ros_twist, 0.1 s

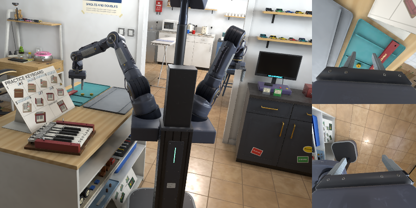R 286 -426 1108, 0 0 -100, 0 -100 0, 110. L 392 620 955, 6 3 -100, -8 100 3, 49. Base. Camera -1402 216 1544, 93 -8 -35, -5 -100 8

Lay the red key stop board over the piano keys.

right_twist: {linear: {x: 0.000, y: 0.000, z: 0.000}, angular: {x: 0.00, y: 0.00, z: 0.00}}
right_gripper: {position: 0.110}
left_twist: {linear: {x: 0.188, y: 0.165, z: -0.005}, angular: {x: 0.09, y: -0.03, z: -0.80}}
left_gripper: {position: 0.052}
cmd_vel: {linear: {x: 0.000, y: 0.000}, angular: {z: 0.00}}
